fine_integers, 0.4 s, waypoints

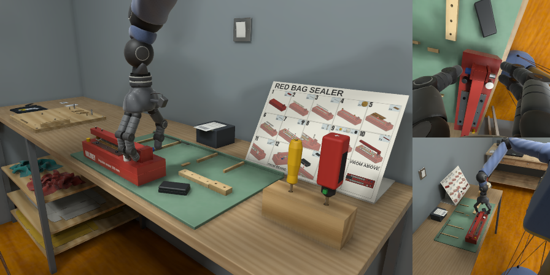R 589 -128 110, 0 0 -100, -94 -35 0, 80, tips 0 -53 176, 15 50 178, -15 51 178. Camera 260 -917 406, 54 79 -30, 82 -57 0
58871,-12805,11022,25772,-17964,0,8050,0,-5257,17623,1517,5001,17787,-1517,5084,17789

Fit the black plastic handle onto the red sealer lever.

58813,-12819,13517,25760,-17973,0,8021,0,-5224,17622,1517,5009,17791,-1517,5167,17758
